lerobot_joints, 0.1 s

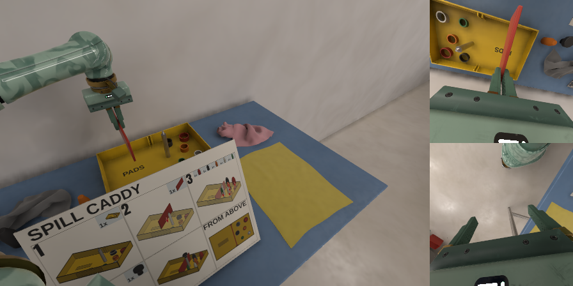R joints 94 78 -79 140 -123 119 -158, 306 -301 231, 0 0 -100, 0 100 0, 110. L joints 95 77 -85 88 128 -116 110, 441 511 215, -1 2 -100, -86 51 1, 5. Torso joints 371. Base. Head 26 41. Camera 131 36 566, 68 33 -66, 43 -90 0
{"right_j1.pos": 94.1, "right_j2.pos": 77.8, "right_j3.pos": -79.3, "right_j4.pos": 140.0, "right_j5.pos": -123.0, "right_j6.pos": 118.6, "right_j7.pos": -157.5, "right_grip.pos": 100, "left_j1.pos": 94.6, "left_j2.pos": 76.7, "left_j3.pos": -85.1, "left_j4.pos": 88.5, "left_j5.pos": 127.7, "left_j6.pos": -116.3, "left_j7.pos": 110.2, "left_grip.pos": 5, "t1.pos": 371.5, "forward.pos": 0.0, "left.pos": 0.0, "turn_left.pos": 0.0, "pan.pos": 25.7, "tilt.pos": 41.3}

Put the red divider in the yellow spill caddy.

{"right_j1.pos": 94.1, "right_j2.pos": 77.7, "right_j3.pos": -79.2, "right_j4.pos": 140.1, "right_j5.pos": -123.0, "right_j6.pos": 118.6, "right_j7.pos": -157.4, "right_grip.pos": 100, "left_j1.pos": 94.7, "left_j2.pos": 76.8, "left_j3.pos": -85.1, "left_j4.pos": 88.6, "left_j5.pos": 127.7, "left_j6.pos": -116.2, "left_j7.pos": 110.1, "left_grip.pos": 0, "t1.pos": 371.5, "forward.pos": 14.7, "left.pos": -11.6, "turn_left.pos": -1.2, "pan.pos": 25.7, "tilt.pos": 41.3}
